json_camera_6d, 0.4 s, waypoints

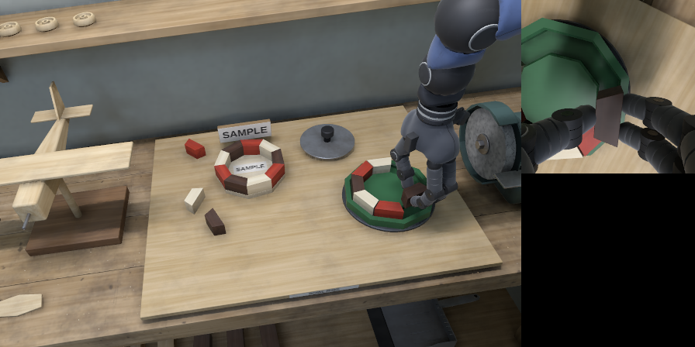R 302 29 842, 8 71 70, 45 60 -66, 19, tips 0 -22 176, 15 21 178, -15 20 178. Base. Camera 737, -8 -72 -69
{"arm": {"position": [0.302, 0.029, 0.842], "rotation": [0.888, -0.369, 0.276, 0.454, 0.603, -0.656], "gripper": 0.019, "thumb": [0.000, -0.022, 0.176], "index": [0.015, 0.021, 0.178], "middle": [-0.015, 0.020, 0.178]}, "base": [0.000, 0.000, 0.000]}

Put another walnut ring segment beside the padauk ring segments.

{"arm": {"position": [0.303, 0.035, 0.849], "rotation": [0.887, -0.372, 0.272, 0.454, 0.603, -0.656], "gripper": 0.005, "thumb": [0.000, -0.014, 0.174], "index": [0.015, 0.014, 0.176], "middle": [-0.015, 0.012, 0.176]}, "base": [0.000, 0.000, 0.000]}
